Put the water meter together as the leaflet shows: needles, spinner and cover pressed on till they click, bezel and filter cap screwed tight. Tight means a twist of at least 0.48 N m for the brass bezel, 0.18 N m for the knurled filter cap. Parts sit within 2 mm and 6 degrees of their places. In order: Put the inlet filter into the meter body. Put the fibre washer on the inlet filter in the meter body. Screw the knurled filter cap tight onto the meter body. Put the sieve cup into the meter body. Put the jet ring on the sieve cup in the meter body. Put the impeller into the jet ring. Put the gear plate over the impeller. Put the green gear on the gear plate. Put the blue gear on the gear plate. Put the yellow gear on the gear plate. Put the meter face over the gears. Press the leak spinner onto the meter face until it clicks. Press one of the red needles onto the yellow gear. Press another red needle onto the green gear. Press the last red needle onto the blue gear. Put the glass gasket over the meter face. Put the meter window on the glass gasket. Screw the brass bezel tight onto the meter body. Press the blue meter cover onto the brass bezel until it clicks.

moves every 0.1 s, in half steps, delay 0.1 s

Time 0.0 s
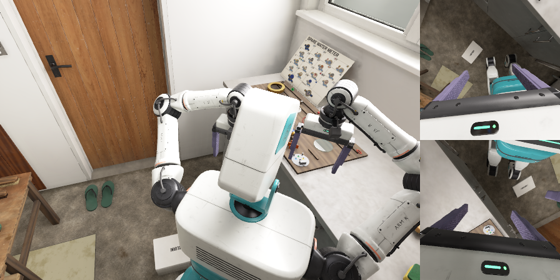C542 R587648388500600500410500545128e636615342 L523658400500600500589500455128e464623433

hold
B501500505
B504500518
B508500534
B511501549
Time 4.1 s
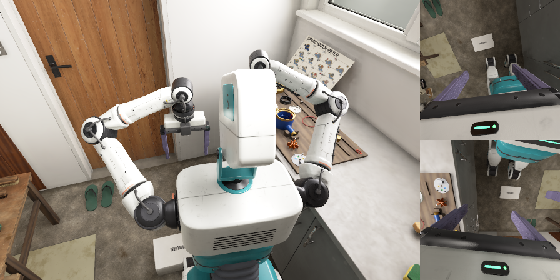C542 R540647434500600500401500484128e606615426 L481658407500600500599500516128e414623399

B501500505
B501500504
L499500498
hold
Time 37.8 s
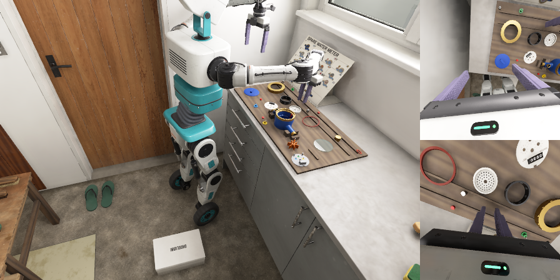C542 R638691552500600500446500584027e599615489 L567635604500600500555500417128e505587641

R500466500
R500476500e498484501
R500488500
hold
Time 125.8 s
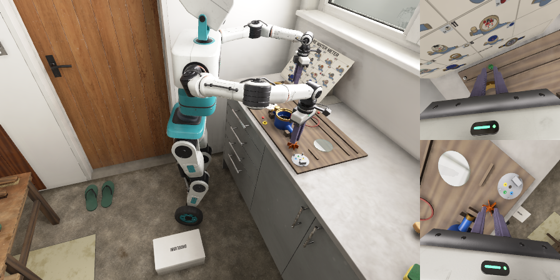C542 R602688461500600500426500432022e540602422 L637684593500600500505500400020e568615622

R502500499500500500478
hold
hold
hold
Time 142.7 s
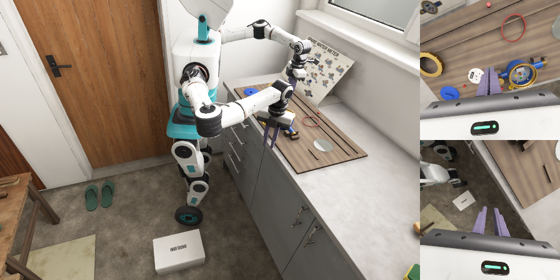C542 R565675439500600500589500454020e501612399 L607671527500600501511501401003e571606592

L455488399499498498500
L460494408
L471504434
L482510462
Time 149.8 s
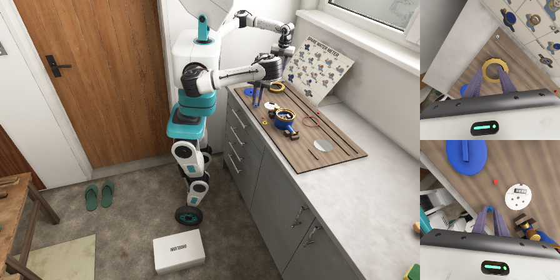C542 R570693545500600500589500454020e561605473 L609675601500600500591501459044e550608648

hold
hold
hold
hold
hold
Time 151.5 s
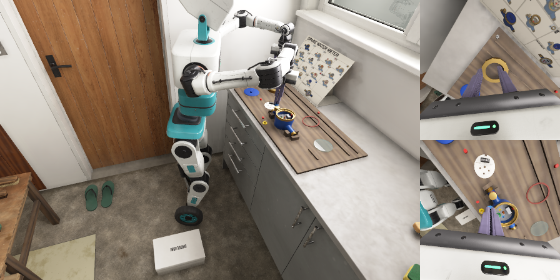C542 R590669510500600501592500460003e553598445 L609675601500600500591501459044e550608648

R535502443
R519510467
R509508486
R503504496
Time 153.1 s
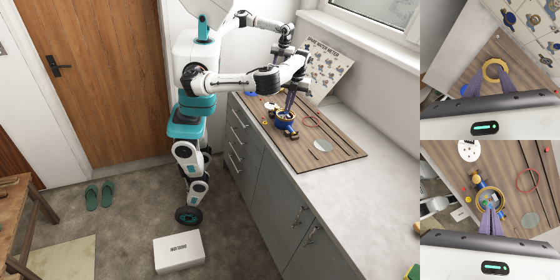C542 R598671497501600500592499462003e550599439 L609675601500600500591501459044e550608648

R501534502501502502500
R500532500
R500524500500502500500
R500520500
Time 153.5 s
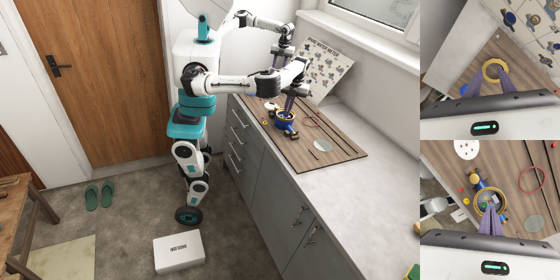C542 R598678497500600500592500461003e551603439 L609675601500600500591501459044e550608648

R500516500
R500516500
R500518500
hold
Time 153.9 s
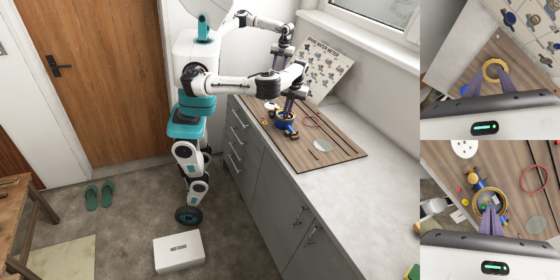C542 R598682497500600500592500460003e552605438 L608675601500600500591501459044e550608648

hold
R500504500500500500510
R500504500500500500506
hold
hold
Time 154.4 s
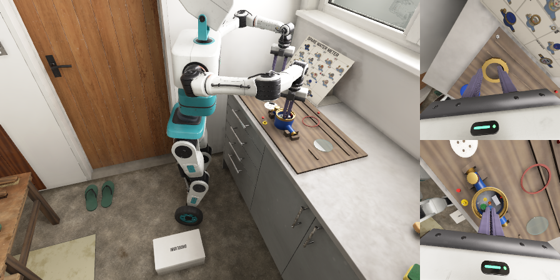C542 R598682497500600500592500460012e552605438 L609675601500600500591501459044e550608648

hold
hold
R500502500
R500490500
R500476500
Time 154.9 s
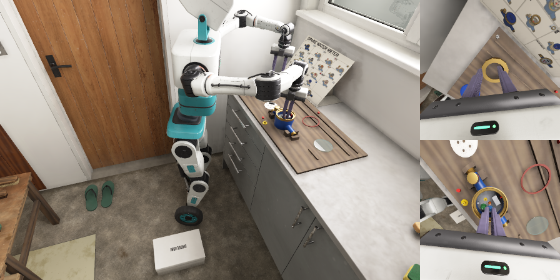C542 R598682497500600500592500460007e552605439 L609675601500600500591501459044e550608648

R495460503
R483452507500492500513
R454462520500468500500
R426480531500442500500e488482490
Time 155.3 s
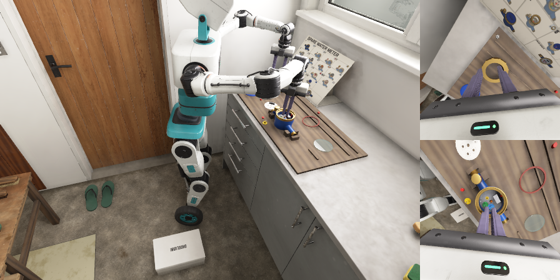C542 R596675498500600500593500462007e551602438 L609675601499600500591501459044e550608648

R415502536500426500500e492490493
R420518533500422500500
R446536522499432503500
R472550511499450503500
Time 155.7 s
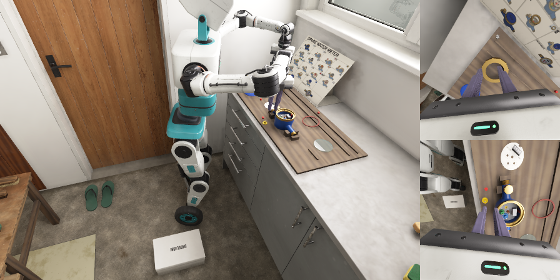C542 R580674505501600500599499512020e549600436 L608675601499600500591501459044e550608648

R488548507501470502500
R496534502501484502500 L500500500
R500518500
hold
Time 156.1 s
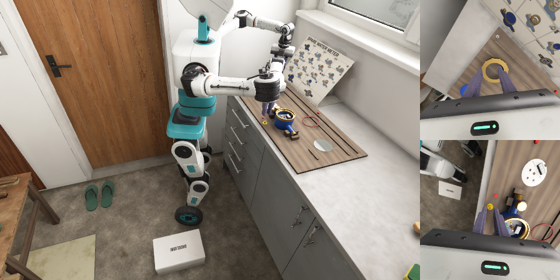C542 R576684506500600500592500538020e551605436 L609675601500600500591501459044e550608648

R500500500500500500500
hold
R500502500
R502514499
R501528497
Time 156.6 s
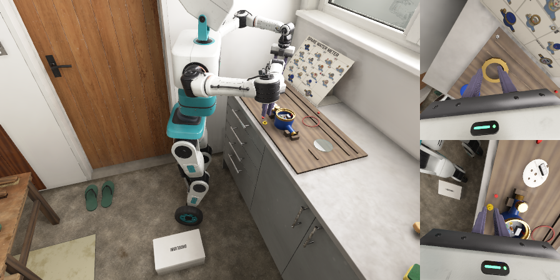C542 R576685506500600500592500539020e551606436 L609675601500600500591501459044e550608648

R502536499
R500538500501500497500
R500528500
R500514500
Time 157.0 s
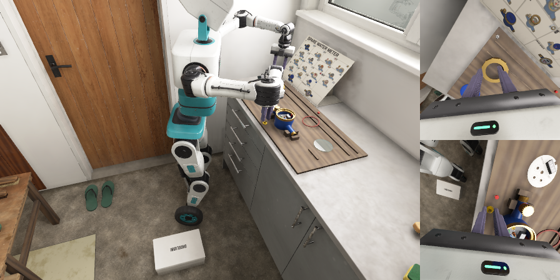C542 R576692506500600500592500539020e552609437 L609675601500600500591501459044e550608648

hold
hold
R500500500500500500480
hold
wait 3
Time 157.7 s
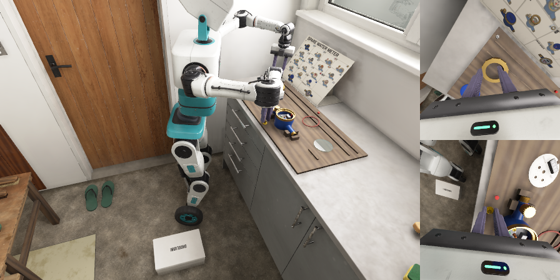C542 R576693506501600500592499539020e552610437 L609675601500600500591501459044e550608648

hold
hold
hold
R500486500
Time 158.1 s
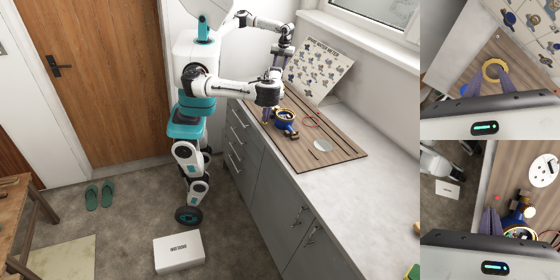C542 R576693506501600500592499539003e552610436 L609675601500600500591501459044e550608648

R500466500
R500438500500498500500
R504414500500496500500e488454499
R524408498500494500500
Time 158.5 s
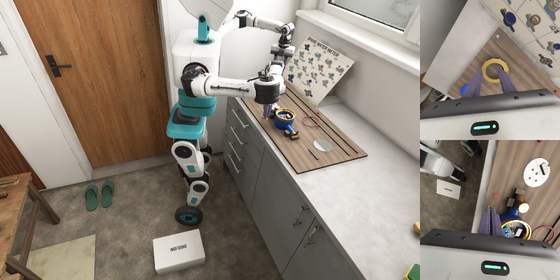C542 R576684506501600500592499540003e551607436 L609675601499600500591501459044e550608648

R548416501500492500500
R573448502498492501500
R586478500500494500500
R568500500500496500500
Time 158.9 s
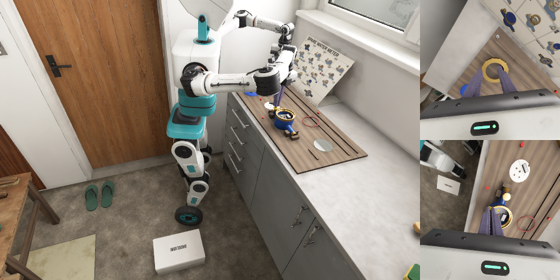C542 R588669506500600500589500545003e551600439 L608675601500600500591501459044e550608648

R540512499
R518510500
R507504501
R502502499501500497500
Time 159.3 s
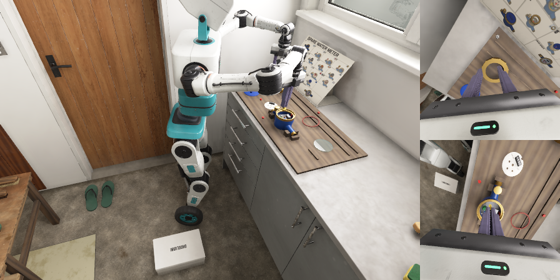C542 R596670506500600500589500546003e554602444 L609675601500600500591501459044e550608648

hold
R500500500
R500502500
R500510500
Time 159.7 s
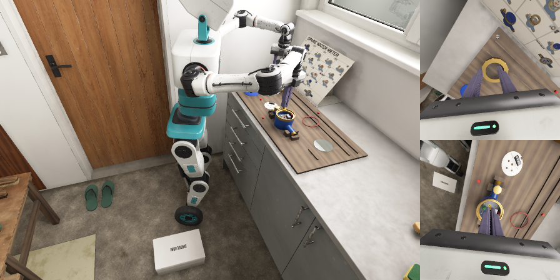C542 R596670506501600501589499546003e553602443 L609675601500600500591501459044e550608648

R502522499
R502532499
R500534500498502501500
R500530500
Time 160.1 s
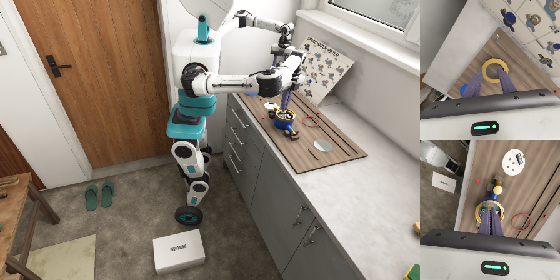C542 R596675506501600500589499546003e554604443 L609675601500600500591501459044e550608648

R500524500
R500520500
R500516500
R500514500e500500500
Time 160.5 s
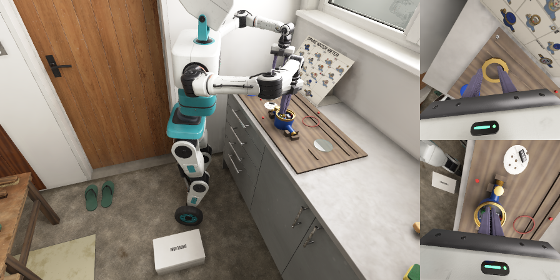C542 R596680506501600500589500545003e555606444 L609675601500600500591501459044e550608648

R500514500
R500508500
hold
hold
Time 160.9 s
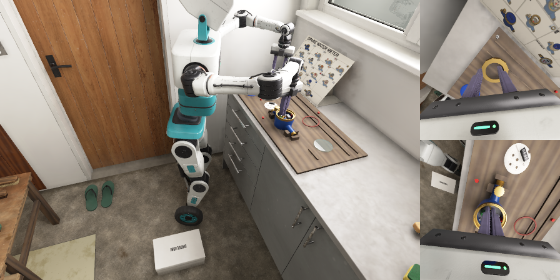C542 R596682506501600500589499545003e555607444 L609675601500600500591501459044e550608648

hold
hold
R501502497
hold
hold
R500502500500500500510
R500502500500500500506
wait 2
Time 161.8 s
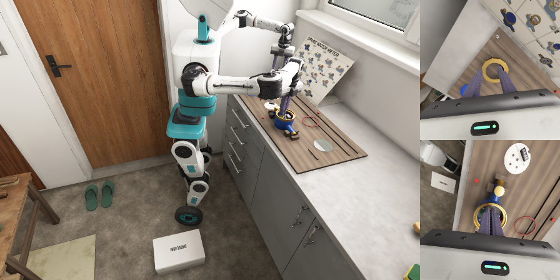C542 R596682506501600500589499545003e555607443 L609675601500600500591501459044e550608648

hold
hold
R500498500 L499500498
R500484500 L497502486
R502468499 L492506468
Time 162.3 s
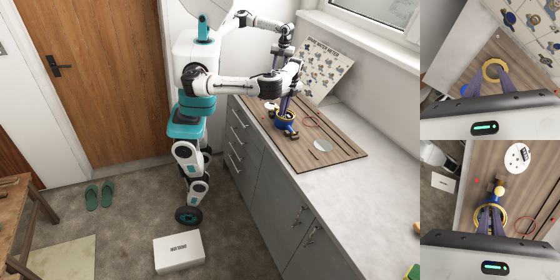C542 R596683506501600500589499545007e555607443 L608675601499600500591501459044e550608648

R502450492500502500500 L483512439e516492480
R501440477500506500516 L477516415
R505454436500524500500 L471518398
R509478398501544502500 L469520390
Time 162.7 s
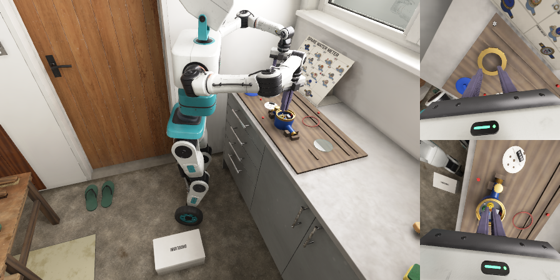C542 R597673503501600500590499543007e553603442 L605677589500600501591501459044e554607643

R509496377501562502500 L469520387
R510502374498572501500e454500434 L469522390e538498435
R511506376498580501500e454500443 L470522396e535498434
R511506376500584500500e454504448 L473524408e530502437
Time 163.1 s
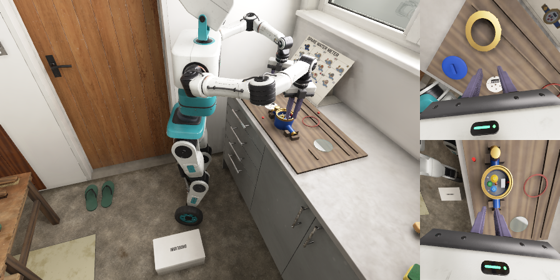C542 R599670479500600500600500501023e544602427 L598682565500600501591501459044e563607630

R510506374500582500500 L483524434
R509504377498578501500 L490520464
R510506383498568501500 L497510486497500499500
R509510393498554501500
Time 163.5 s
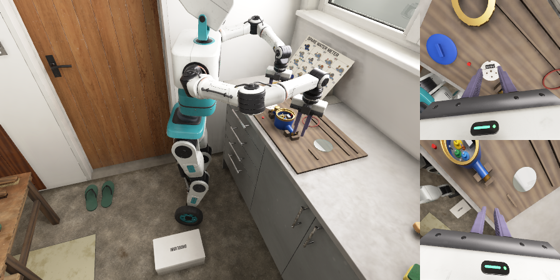C542 R601671452500600501582501443023e534604417 L594686550500600501591501460044e568608619

R506514422497536499500 L500500500
R503516455497518499500
R501510481497506499500
R500504496500502500500
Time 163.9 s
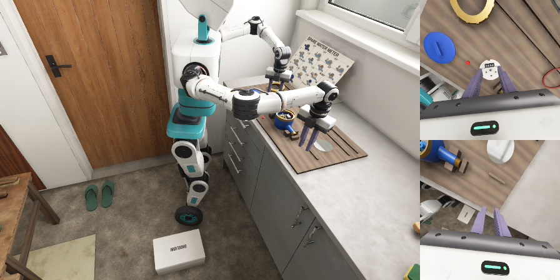C542 R602674434500600500562500421023e530607413 L594687549500600500591500459044e568608619

R500500500500500500500
hold
L500504500
R501500502 L500516500
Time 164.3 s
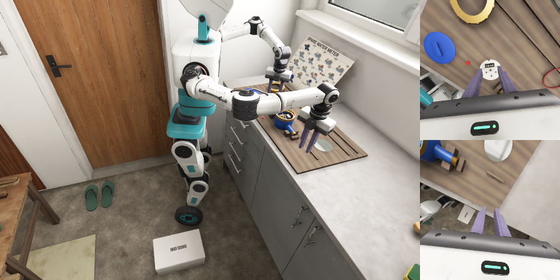C542 R602674433500600500561500421023e530607413 L594687550500600500591500459044e568608619

L497528499
L497538499
L499540498
L500530500
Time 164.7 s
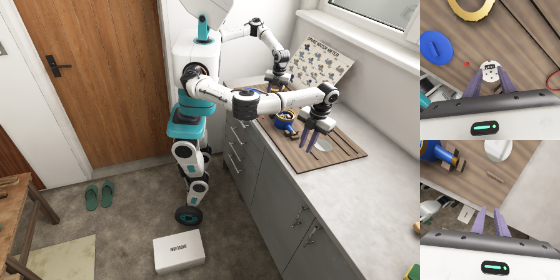C542 R602674434500600500561500421023e530607413 L594692549500600500591500459044e568611619

L502514499
L500504500
hold
hold
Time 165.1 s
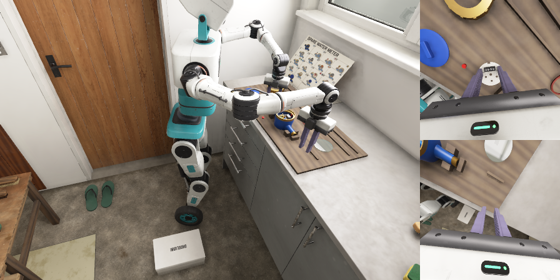C542 R602674434500600500561500421023e530607413 L594696549500600500591500459044e569613618

L500502500500500500483
hold
hold
hold
hold
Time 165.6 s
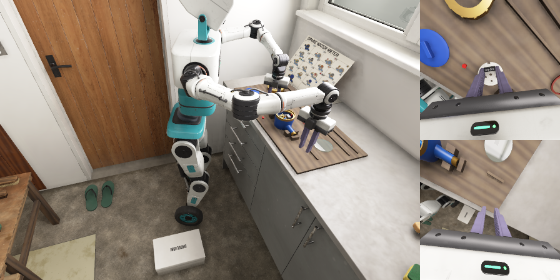C542 R602674434500600500561500421023e530607413 L594696549500600500591500459031e569613618

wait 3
L500484500500502500500
L501462497500506500500
L506432481500518500500
L508414460500534500500
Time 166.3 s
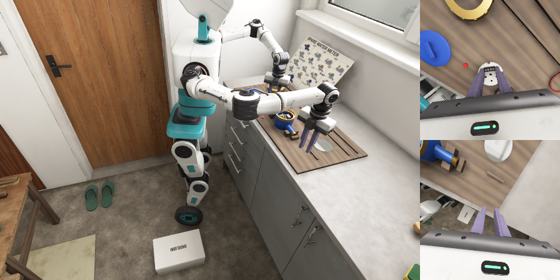C542 R602675434500600500561500421023e530607413 L594693549500600500591500458031e568612619

L513418427500548500500
L518436402500558500500
L520460385500562500500
L521480378499562498500
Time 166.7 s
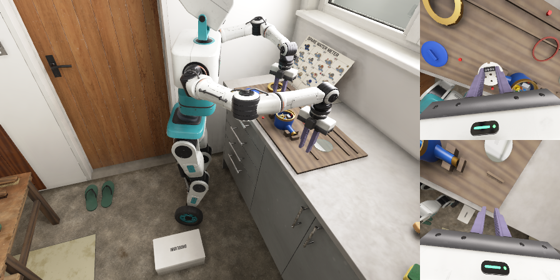C542 R602674434500600500561500421023e530607413 L596676535499600500571501430031e570606605

L520494380499554498500
L520502389499544498500
L514510420498530496500
L509516452498516496500
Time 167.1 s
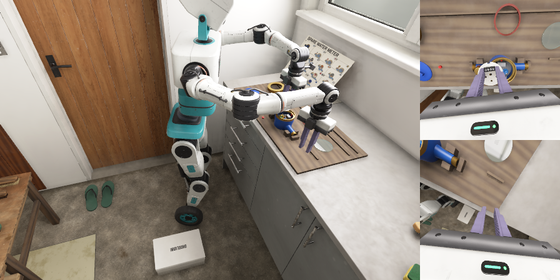C542 R602674434500600500561500421023e530607413 L600673509498600501537501407031e569608577

L506512481498506496500
L504504495499502498500
hold
L500500500
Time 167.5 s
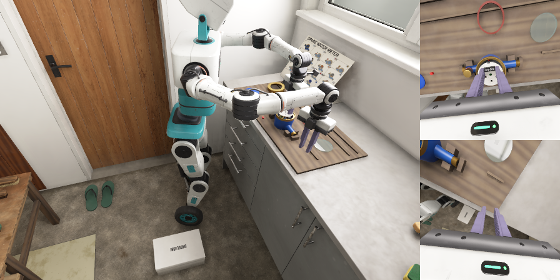C542 R602674434500600500561500421023e530607413 L601675503500600500530500405031e568610570

hold
hold
L502512499
L504522498
L502524499
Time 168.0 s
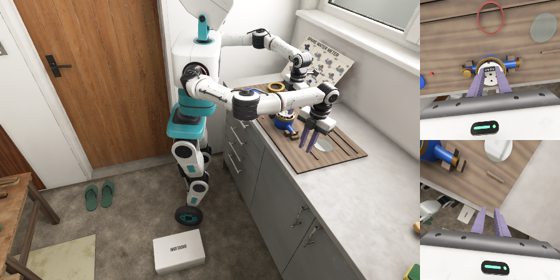C542 R602674434500600500561500421023e530607413 L602676503500600500530500405031e568610570

L503520501
L501516502
L500516500
L500510500
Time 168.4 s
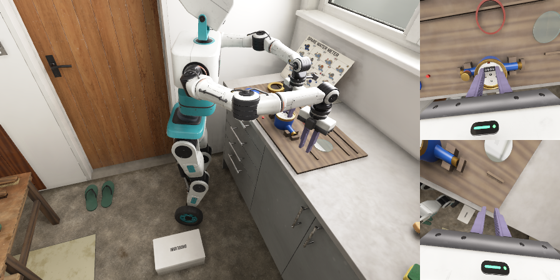C542 R602674434500600500561500421023e530607413 L602681503500600500530500405031e568612570

hold
hold
L500504500500500500510
L500504500500500500504
L500496500
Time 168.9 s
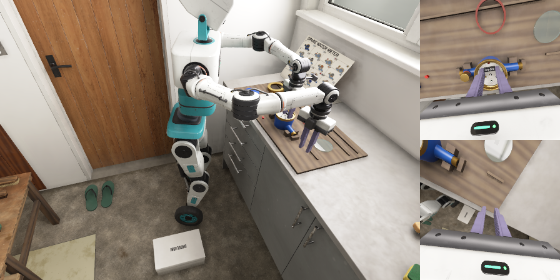C542 R602674434500600500561500421023e530607413 L602682503500600500530500405031e568613570

L500482500
L501464506
L503450519
L510458549500500500489
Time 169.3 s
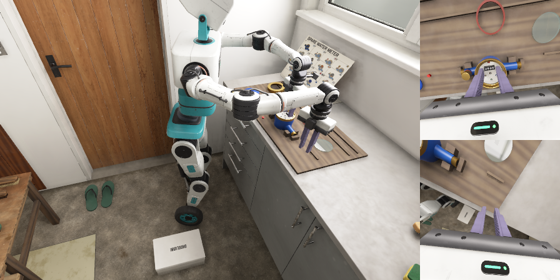C542 R602675434500600500561500421023e530607413 L602678503500600500530500405035e568611570

L520480584e515478580
L525498607
L524508614
L523514615
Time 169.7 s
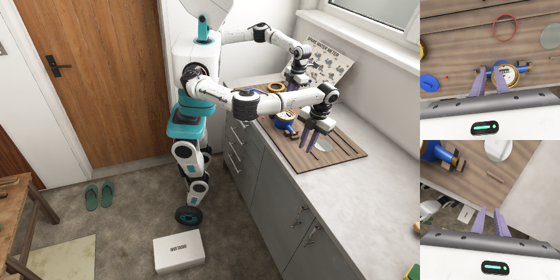C542 R602675434500600500561500421023e530607413 L606672519501600500530500405024e571606586

L524516614
L526516613
L524516614
L524516614
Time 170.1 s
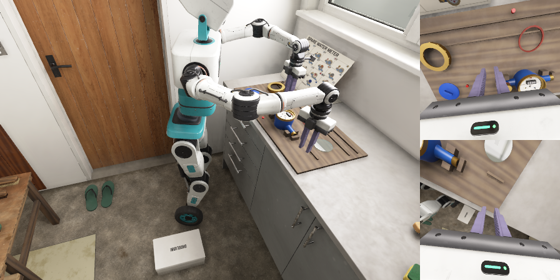C542 R602674434500600500561500421023e530607413 L611675544501600500530499405024e570608608

L525516616
L525516616
L524516614e474504562
L524514614
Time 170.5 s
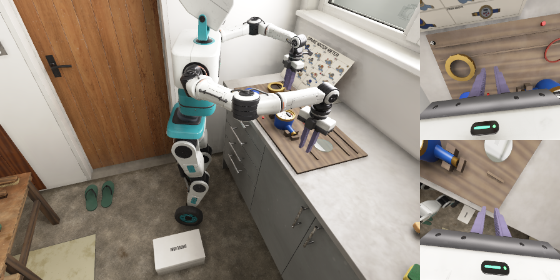C542 R602674434500600500561500421023e530607413 L617679569500600500530500405024e566611625

L524514614
L524516614
L526516613
L524516609
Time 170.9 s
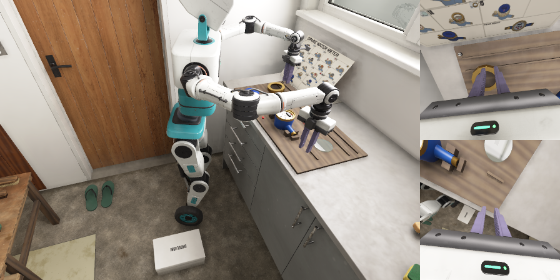C542 R602674434500600500561500421023e530607413 L622682594500600500530500405024e560613637

L522516601
L517518579
L511520551
L507516526
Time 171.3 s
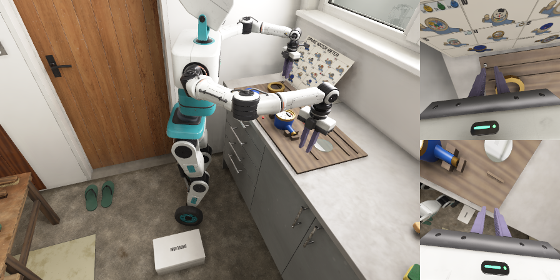C542 R602674434500600500561500421023e530607413 L627686616500600499530499405024e557616642

hold
hold
hold
hold
